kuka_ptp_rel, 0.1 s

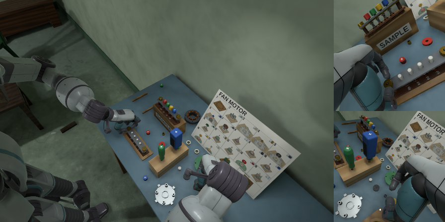R joints 22 43 0 109 69 -98 -12, 534 -360 201, -30 7 -95, 77 61 -20, 8, tips 24 38 133, 26 78 136, 9 54 92. L joints 38 45 -71 130 5 -87 79, 447 92 50, 1 1 -100, -100 -6 -1, 11, tips 23 -35 133, 29 -78 135, 9 -56 87. Torso joints 564. Base. Camera 286 -554 999, 32 53 -79, 84 -55 -2

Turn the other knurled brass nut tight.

L: GRIP(5.5)
L: SET_thumb({thumb_x 0.2, thumb_y -3.0, thumb_z -0.7})
L: SET_index({index_x 1.0, index_y 2.9, index_z -1.1})
